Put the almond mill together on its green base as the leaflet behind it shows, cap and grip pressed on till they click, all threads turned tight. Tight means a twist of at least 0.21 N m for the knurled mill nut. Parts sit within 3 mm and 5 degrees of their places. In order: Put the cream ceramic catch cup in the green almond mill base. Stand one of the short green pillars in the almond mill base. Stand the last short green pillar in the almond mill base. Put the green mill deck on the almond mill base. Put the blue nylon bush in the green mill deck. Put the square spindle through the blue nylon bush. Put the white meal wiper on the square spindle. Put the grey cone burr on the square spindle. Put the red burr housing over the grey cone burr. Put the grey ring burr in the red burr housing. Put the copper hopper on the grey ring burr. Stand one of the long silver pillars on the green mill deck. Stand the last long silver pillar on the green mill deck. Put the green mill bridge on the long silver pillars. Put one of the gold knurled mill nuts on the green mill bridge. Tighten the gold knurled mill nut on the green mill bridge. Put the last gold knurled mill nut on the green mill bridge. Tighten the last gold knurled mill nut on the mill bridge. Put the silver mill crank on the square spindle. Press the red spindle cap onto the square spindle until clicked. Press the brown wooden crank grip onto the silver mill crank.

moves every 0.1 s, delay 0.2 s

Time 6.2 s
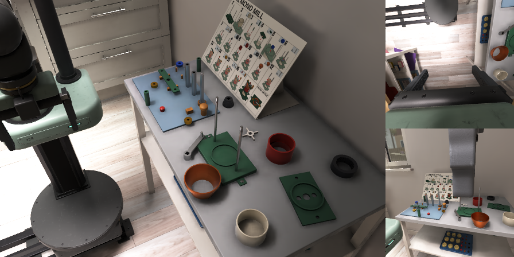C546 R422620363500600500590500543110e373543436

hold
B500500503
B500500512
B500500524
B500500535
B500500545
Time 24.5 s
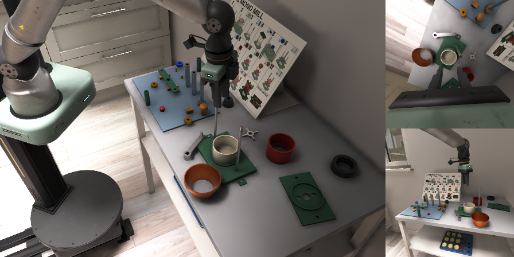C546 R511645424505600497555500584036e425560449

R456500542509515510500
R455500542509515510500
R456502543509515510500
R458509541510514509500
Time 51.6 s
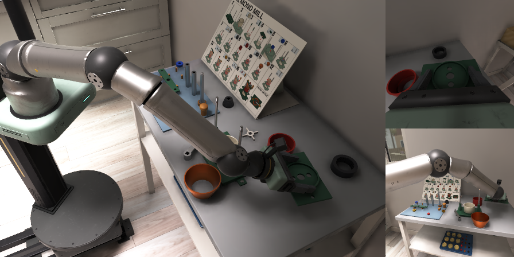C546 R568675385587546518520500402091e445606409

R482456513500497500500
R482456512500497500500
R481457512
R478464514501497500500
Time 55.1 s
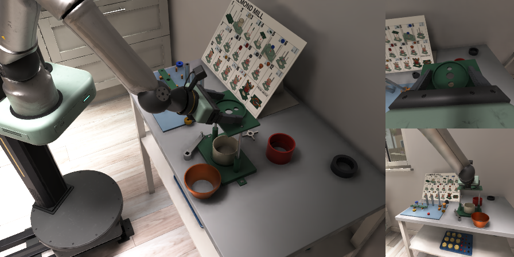C546 R522649416581546535540500408091e414561421

R499528500
R500531500
R500531500
R500531500
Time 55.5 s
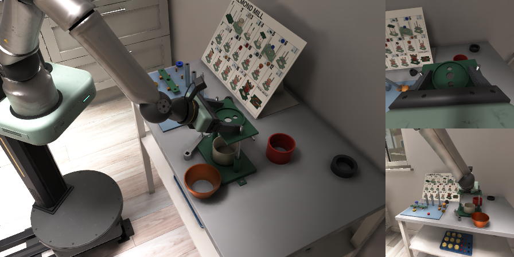C546 R522660416581546535540500408091e419566417

R499530500
R500526500
R500520500
R500511500
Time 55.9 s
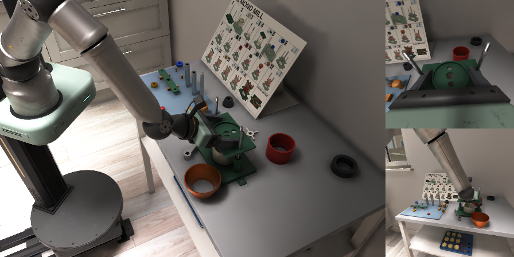C546 R522674416581546535540500408091e425574412

R499505500
hold
hold
R500500500
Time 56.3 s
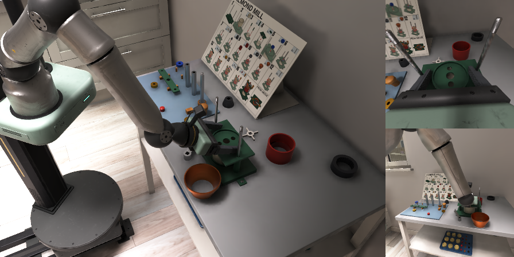C546 R522679416581546535540500408091e426576411

hold
R500500500500500500510
R500500500500500500506
hold
hold
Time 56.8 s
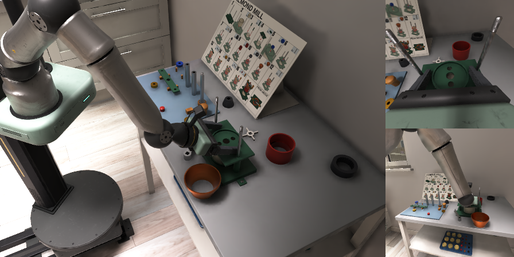C546 R522679416581546535540500408101e426576411

hold
hold
R496497498
R490493496
R480485493500500501500
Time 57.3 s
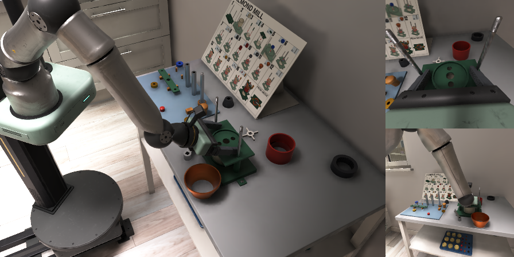C546 R521678416581546535540500408097e426576411

R473477492499499501460
R473469501499498503460
R477464514498496505461
R484460528497494507500
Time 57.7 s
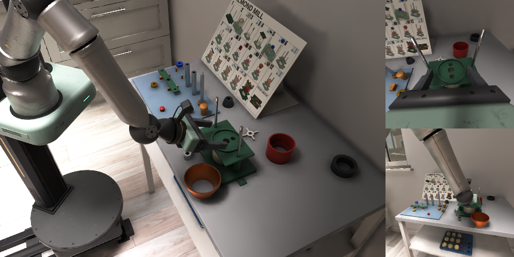C546 R511668414580549536541500409058e416566414

R489459537496493508500
R492461542495492508500
R492465543495492509500
R491479546495492510500
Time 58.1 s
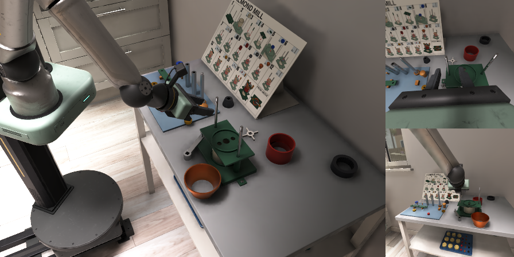C546 R505651429570559540550499413044e405552430

R491494549494491510500
R490507553493490510500
R489516555492490510500
R488520556491490510500
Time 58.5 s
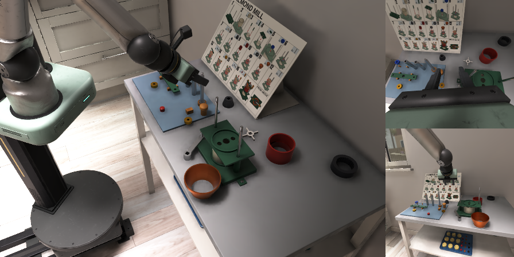C546 R500647451554573542561500421044e400548442

R488520555491490510500
R488519555491490510500
R488519555490490510500
R489520555490490509500
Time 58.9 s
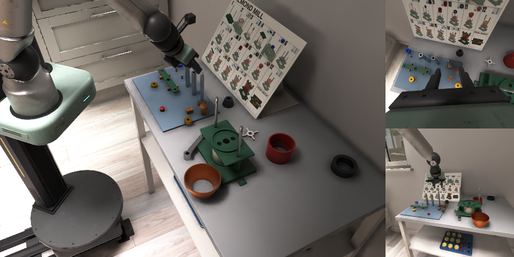C546 R495655475536585538573500431044e404548451

R489519554490490508500
R489519554489490508500
R488519554489490507500
R489519553489490507500
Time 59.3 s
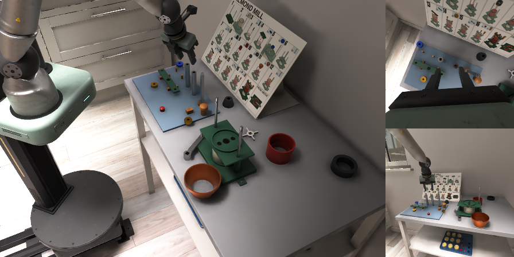C546 R490664500519594528583500444044e411552465

R489518553488491507500
R490518554488491506500
R490519552489490505500
R492524543490491504500
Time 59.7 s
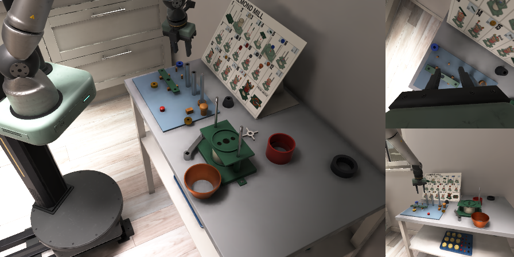C546 R485672524506599512590500457044e418560484

R493529533492494503500
R496530519496497502500
R499527508498498501500
R500518502
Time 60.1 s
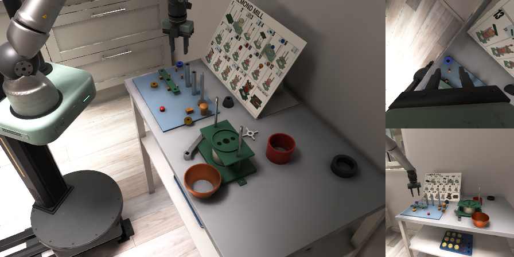C546 R482684539500600500594500466044e423571498

R500509501
R500503500
R500501500
hold
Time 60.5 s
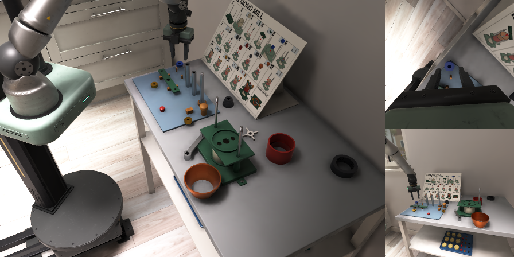C546 R482690539500600500594500467044e425574500

hold
hold
R500504500
R499509500
R499515500
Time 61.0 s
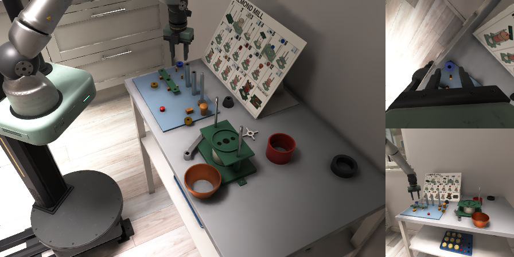C546 R482690539500600500594500467044e425574500

R500518500
R500514500
R500507500
R500503500
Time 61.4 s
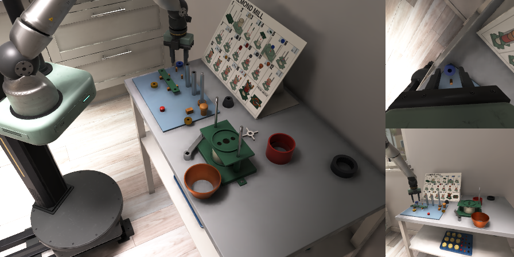C546 R482697539500600500594500467044e427577502

hold
hold
R500500500500500500460
R500500500500500500460
R500500500500500500460
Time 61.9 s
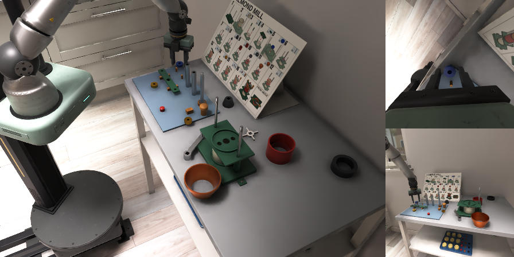C546 R482698539500600500594500467044e427578502

R500500500500500500490
R500500500500500500490
R500500500500500500490
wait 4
R500496498
R501490494
R505479485
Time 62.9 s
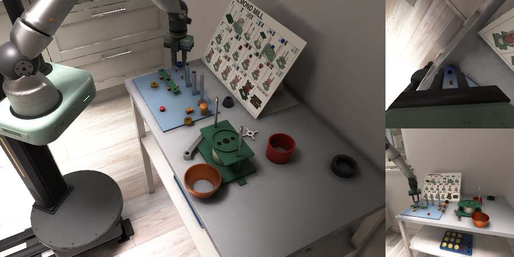C546 R482698539500600500594500467029e427577502

R508470475
R510463465
R512459460
R513458459
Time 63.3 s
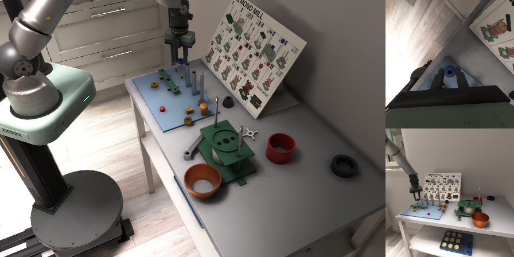C546 R485687531500600500594500467029e424569494

R513458459
R513458458
R513458458
R513458458
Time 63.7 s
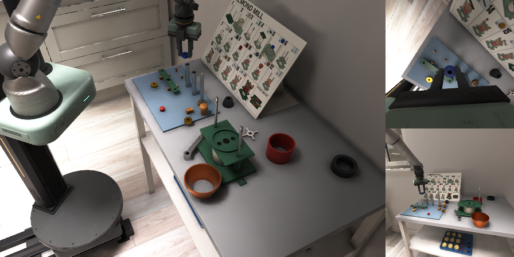C546 R490668513500600500594500467029e419560482

R513460458
R514467455
R515477451
R516488447
